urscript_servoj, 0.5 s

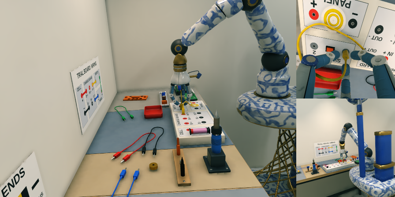R joints -36 32 -37 105 24 52 -85, 506 57 874, 0 0 -100, 30 95 0, 26, tips 0 -22 146, 18 10 146, -18 11 146. Torso joints 469. Base. Camera 617 1077 1234, 4 -95 -31, -100 -2 -8
servoj([-0.6272, 0.5532, -0.6488, 1.8286, 0.4209, 0.9035, -1.4782])
rq_move(208)
set_thumb([0.000, -0.022, 0.146])
set_index([0.018, 0.010, 0.146])
set_middle([-0.018, 0.011, 0.146])
set_torso([0.469])
set_base([0.000, 0.000, 0.0000])

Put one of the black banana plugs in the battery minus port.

servoj([-0.6372, 0.5277, -0.6608, 1.8149, 0.3977, 0.9380, -1.4603])
rq_move(198)
set_thumb([0.000, -0.023, 0.147])
set_index([0.021, 0.012, 0.147])
set_middle([-0.020, 0.012, 0.147])
set_base([0.000, 0.000, -0.0001])
